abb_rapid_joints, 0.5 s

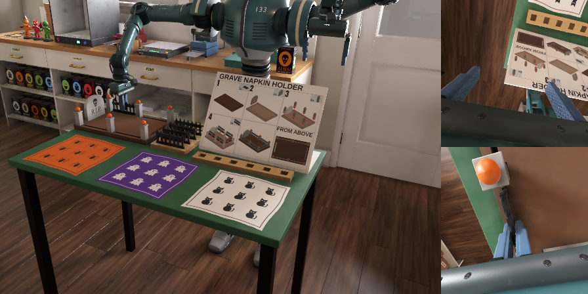R joints 66 89 -100 103 81 -57 -75, 312 -488 46, -1 0 -100, 100 2 -1, 6. L joints -15 116 27 110 117 -90 30, 374 371 373, 0 0 -100, 0 -100 0, 110. Torso joints 459. Base. Camera 1633 599 634, -82 -38 -42, -43 90 2
T_ROB_R: MoveAbsJ [65.8,89.4,-100.2,102.9,81.3,-57.2,-74.8], vmax, fine, tool0;
T_ROB_R: g_MoveTo 6.2;
T_ROB_L: MoveAbsJ [-14.6,116.4,26.5,109.9,117.3,-90.3,29.5], vmax, fine, tool0;
T_ROB_L: g_MoveTo 110.0;
Set_torso [458.9];
Set_base [0.0,0.0,0.0];

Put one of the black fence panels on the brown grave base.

T_ROB_R: MoveAbsJ [64.6,88.0,-100.9,101.2,81.2,-55.3,-74.8], vmax, fine, tool0;
T_ROB_R: g_MoveTo 3.8;
T_ROB_L: MoveAbsJ [-14.9,116.8,26.7,109.7,117.5,-90.2,29.6], vmax, fine, tool0;
Set_base [0.0,0.2,0.0];
